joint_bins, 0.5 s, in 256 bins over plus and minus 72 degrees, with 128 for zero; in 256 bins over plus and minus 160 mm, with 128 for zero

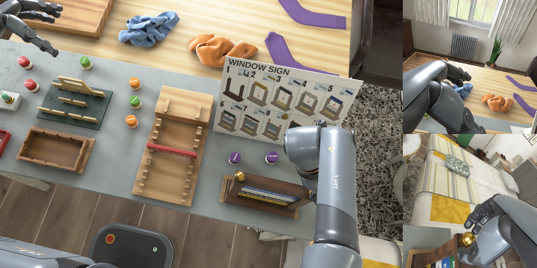R joints 78 105 -99 88 -105 89 -59, 398 -607 1079, -2 0 -100, -52 -86 1, 34, tips 16 21 124, 26 72 124, 6 72 124, -13 40 66. L joints 47 57 -14 113 -119 75 -96, 576 80 1316, 24 -70 -67, -94 -35 3, 96, tips 17 13 122, 29 -106 123, 6 -107 125, -18 -107 121. Torso joints 778. Base. Camera 197 -344 1858, 35 8 -93, 21 -98 0

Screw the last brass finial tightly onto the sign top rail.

129 161 122 155 116 64 46 91 128 128 128 128 128 128 128 128 128 128 128 128 128 128 128 128 128 128 128 255 128 128 128 128 128 128 128 128 128 128 128 128 128 128 128 128
